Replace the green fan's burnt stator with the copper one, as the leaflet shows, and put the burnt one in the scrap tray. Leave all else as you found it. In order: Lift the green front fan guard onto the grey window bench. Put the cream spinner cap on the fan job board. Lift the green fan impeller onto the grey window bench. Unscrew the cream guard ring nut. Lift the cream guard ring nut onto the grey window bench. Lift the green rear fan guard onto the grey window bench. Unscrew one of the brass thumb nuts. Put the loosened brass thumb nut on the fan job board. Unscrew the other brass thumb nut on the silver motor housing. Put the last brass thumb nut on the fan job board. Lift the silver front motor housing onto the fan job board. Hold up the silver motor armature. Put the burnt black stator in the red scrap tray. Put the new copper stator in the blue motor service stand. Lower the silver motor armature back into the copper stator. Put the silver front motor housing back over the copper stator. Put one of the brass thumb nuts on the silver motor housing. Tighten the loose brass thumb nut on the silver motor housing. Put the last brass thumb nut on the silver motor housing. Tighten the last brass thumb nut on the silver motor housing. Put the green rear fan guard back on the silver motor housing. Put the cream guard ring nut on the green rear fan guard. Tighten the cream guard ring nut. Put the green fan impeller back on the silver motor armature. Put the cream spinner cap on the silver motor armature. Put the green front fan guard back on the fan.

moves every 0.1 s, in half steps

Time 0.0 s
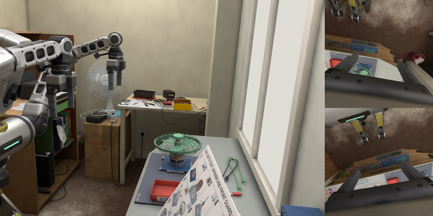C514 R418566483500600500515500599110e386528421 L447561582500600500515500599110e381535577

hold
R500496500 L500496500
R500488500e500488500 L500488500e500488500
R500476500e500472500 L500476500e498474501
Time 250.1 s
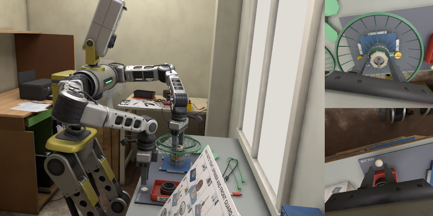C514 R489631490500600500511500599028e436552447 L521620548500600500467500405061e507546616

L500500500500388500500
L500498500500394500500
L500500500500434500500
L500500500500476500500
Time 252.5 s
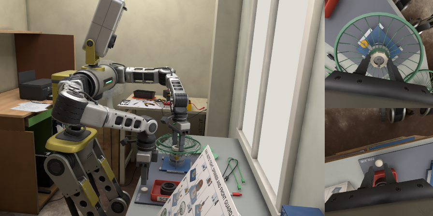C514 R489631490500600500511500599028e436552447 L522620548501600500466500594048e508550617

L497502500501612502500
L497502500500612500500
L497502500501614502500
L496502501501614502500e500500497
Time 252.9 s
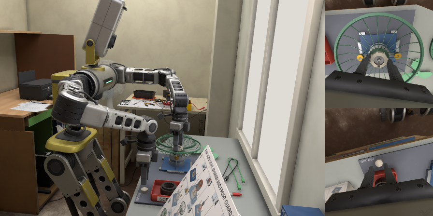C514 R489631490500600500511500599028e436552447 L522620548500600500547500588048e508552617

L496502501500614500500
L496502501500606500500
L497502503503566500500
L498500501503524500500
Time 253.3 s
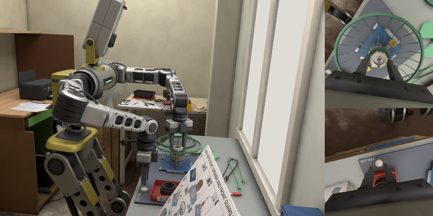C514 R489631490500600500511500599028e437551447 L522620548500600500593500537048e508552617

hold
hold
L498500501500484500513
L498500501500464500500
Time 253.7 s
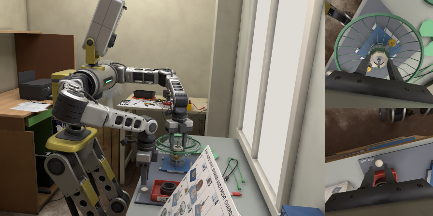C514 R489631490500600500511500599028e436551447 L522620548500600500592500539056e508552617

L498500501500432500500
L500500500500404500500
L500500500500390500500
L500500500500388500500
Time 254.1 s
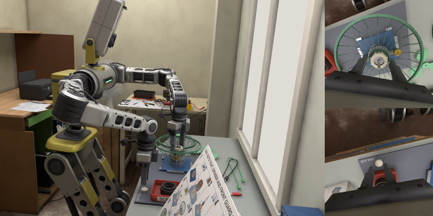C514 R489631490500600500511500599028e436551447 L521621548500600500551500586061e508552617

L500500500500388500500e499490498
L500500500500388500500
L500500500500386500500
L500500500500386500500
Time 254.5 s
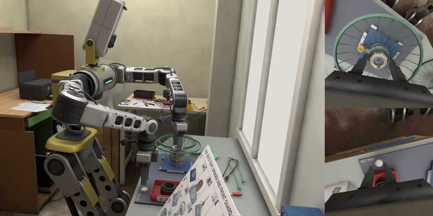C514 R489631490500600500511500599028e436552447 L521621548500600500470500596061e508550617

L500500500500388500500
L500500500500388500500
L500500500500388500500
L500500500500388500500e499490498
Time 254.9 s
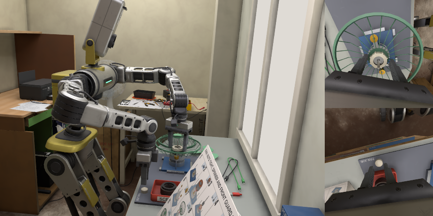C514 R489631490500600500511500599028e436551447 L521621548500600500409500543061e508550617

L500500500500388500500
L500498500499388498500
L500500500499388498500
L501500502500388500500
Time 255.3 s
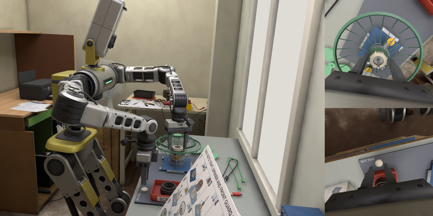C514 R489631490500600500511500599028e436552447 L521621548500600500407500462061e507548616

L500500500500388500500
L500500500500388500500
L500500500500388500500e498484494
L500500500500386500500
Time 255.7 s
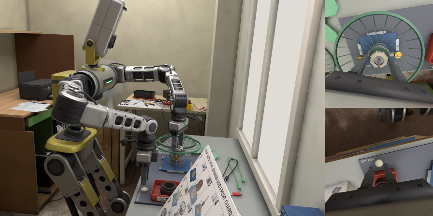C514 R489631490500600500511500599028e436552447 L521621548500600500466500406061e507546616

L500500500500386500500
L500500500500396500500
L500500500500434500500
hold
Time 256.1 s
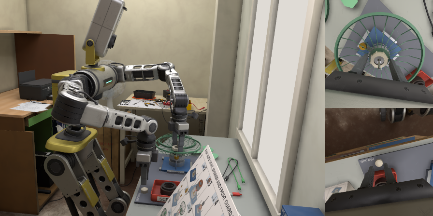C514 R489631490500600500511500599028e436552447 L522621548500600500534500406061e507544615

hold
hold
L500500500500516500483
L500500500500536500500
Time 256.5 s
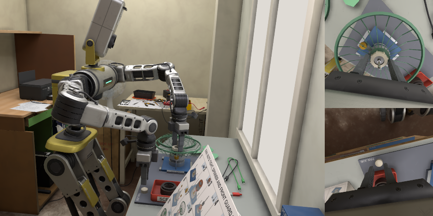C514 R489631490500600500511500599028e436552447 L521621548500600500532500405049e507544615

L500500500500568500500
L500500500500596500500
L500500500500610500500
L500500500500612500500
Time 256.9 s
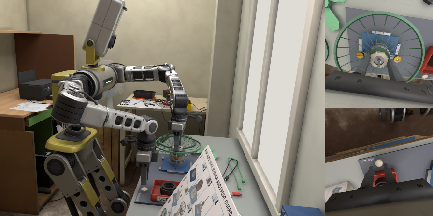C514 R489631490500600500511500599028e436552447 L521621548500600500469500405048e507546616

L500500500500612500500
L500500500500612500500
L499500498500612500500
L499500498500614500500
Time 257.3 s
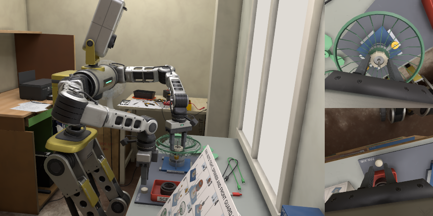C514 R489631490500600500511500599028e436552447 L522621548500600500409500458048e507548616

L499500498500614500500
L499500498500612500500
L499500498500612500500
L497500497500612500500
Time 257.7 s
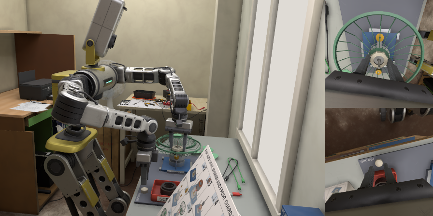C514 R489631490500600500511500599028e436552447 L522621548500600500408500539048e508550617

L497500497500612500500
L496500498500614500500e500500500
L496500498498614501500
L496500498501614502500
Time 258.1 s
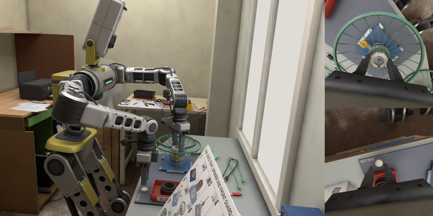C514 R489631490500600500511500599028e436552447 L522621548501600500467500594048e508550617

L496500498501612502500
L497500500501612502500
L497500500501614502500
L497500500501614502500
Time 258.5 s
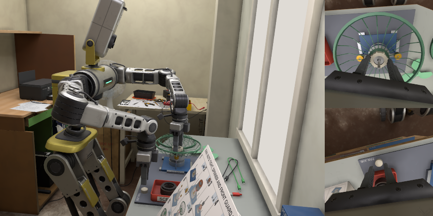C514 R489631490500600500511500599028e436552447 L522621548500600500548500588048e508552617

L496500501500612500500
L496500501500604500500
L497500500501566502500
L498500501503526500500
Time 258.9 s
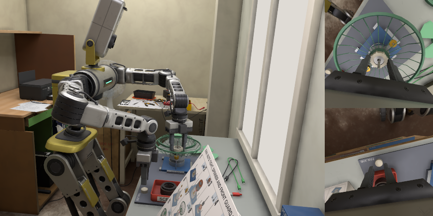C514 R489631490500600500511500599028e436552447 L522621548500600500593500538048e508553617

hold
L498500501500500500500
L498500501500496500513
L498500501500484500500
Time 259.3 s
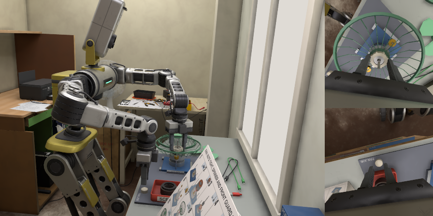C514 R489631490500600500511500599028e436552447 L522621548500600500593500536053e508553617

L498500501500464500500
L500500500500432500500e499488498
L500500500500402500500
L500500500500388500500
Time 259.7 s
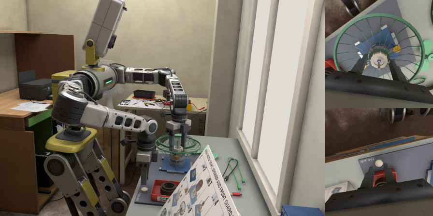C514 R489631490500600500511500599028e436552447 L521621548500600500567500574061e508551617

L500500500500386500500
L500500500500386500500
L500500500500386500500
L500500500500386500500
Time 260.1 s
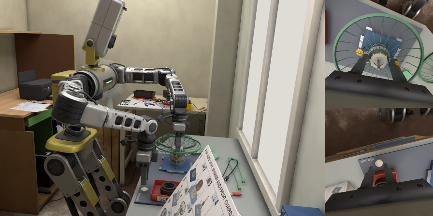C514 R489631490500600500511500599028e436552447 L521621548500600500489500599061e508551617

L500500500500386500500
L500500500500386500500
L500500500500386500500
L500500500499386498500
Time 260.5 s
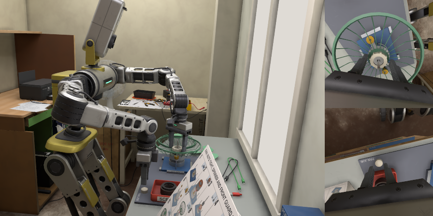C514 R489631490500600500511500599028e436552447 L521621548500600500418500558061e508550617

L500500500499386498500
L500500500500386500500
L500500500500386500500e499490496
L500500500500386500500
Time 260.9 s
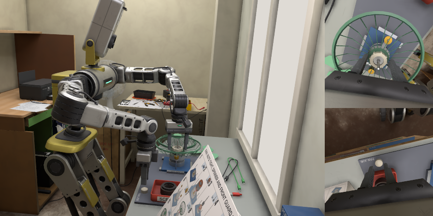C514 R489631490500600500511500599028e436552447 L521621548500600500403500477061e507549616

L500498500500386500500
L500500500500386500500
L500500500500386500500
L500500500500386500500
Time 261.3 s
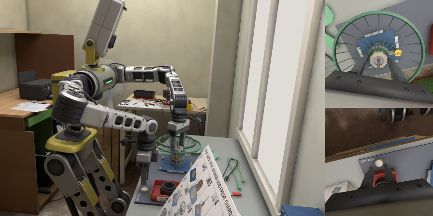C514 R489631490500600500511500599028e436552447 L521621548500600500452500412061e507548616

L500500500500388500500e498484494
L500500500500386500500
L500500500500394500500
L500500500500434500500
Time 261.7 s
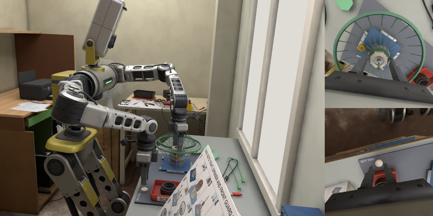C514 R489631490500600500511500599028e436552447 L521621548500600500531500405061e507545615

L500500500500476500500
L500500500500496500500
hold
L500500500500504500483
